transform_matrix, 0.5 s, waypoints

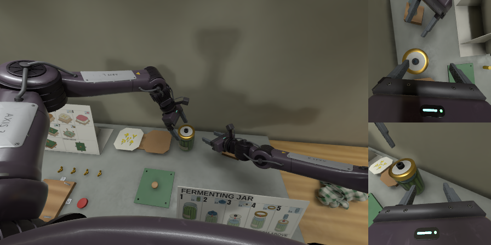R 547 -91 986, 63 56 -54, 62 -78 -9, 70. L 524 58 1065, -15 -42 -89, -98 20 7, 106. Base. Head 6 50. Camera 133 7 1594, 63 6 -77, 10 -100 0
right matrix: 0.474 0.616 0.629 0.547 0.280 -0.783 0.556 -0.091 0.835 -0.087 -0.543 0.986; gripper: 0.070
left matrix: -0.147 -0.978 -0.151 0.524 -0.886 0.198 -0.420 0.058 0.440 0.072 -0.895 1.065; gripper: 0.106
base: 0.000 0.000 0.000
head: 0.099 0.880

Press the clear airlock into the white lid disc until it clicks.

right matrix: 0.766 0.142 0.627 0.528 0.071 -0.988 0.138 -0.168 0.639 -0.062 -0.767 0.980; gripper: 0.064
left matrix: 0.093 -0.977 -0.193 0.445 -0.748 0.059 -0.661 0.089 0.657 0.206 -0.726 1.032; gripper: 0.066
head: 0.100 0.877
